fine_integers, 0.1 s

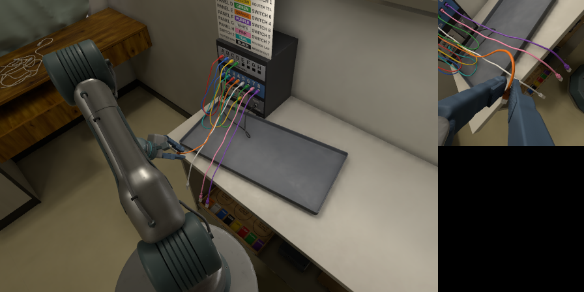R 307 418 833, 68 -17 -72, -71 -43 -56, 10. Base. Camera -10 -210 1681, 40 49 -77, 70 -71 -9
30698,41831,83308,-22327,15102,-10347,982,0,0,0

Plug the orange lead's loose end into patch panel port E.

31917,41987,86285,-20122,17980,-9531,0,13,4,0
